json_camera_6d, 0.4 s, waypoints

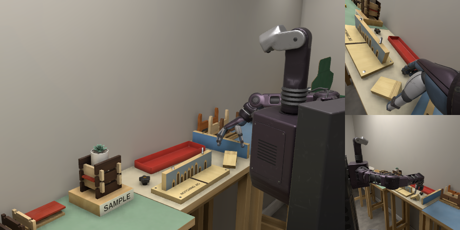R 234 117 1619, -5 100 5, -97 -6 24, 81, tips 13 -8 104, 18 86 105, 3 87 106, -10 86 103, -23 83 88. Base. Camera 641, 1 -96 -28
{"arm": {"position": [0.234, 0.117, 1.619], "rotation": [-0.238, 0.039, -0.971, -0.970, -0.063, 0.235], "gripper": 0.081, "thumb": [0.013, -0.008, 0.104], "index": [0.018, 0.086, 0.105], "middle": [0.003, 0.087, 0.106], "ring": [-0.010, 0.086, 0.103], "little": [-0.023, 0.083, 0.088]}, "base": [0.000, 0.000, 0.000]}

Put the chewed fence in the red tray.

{"arm": {"position": [0.179, 0.110, 1.562], "rotation": [-0.295, -0.030, -0.955, -0.949, -0.110, 0.297], "gripper": 0.041, "thumb": [0.012, 0.015, 0.105], "index": [0.018, 0.064, 0.105], "middle": [0.003, 0.066, 0.105], "ring": [-0.010, 0.065, 0.102], "little": [-0.024, 0.069, 0.092]}, "base": [0.000, 0.000, -0.001]}
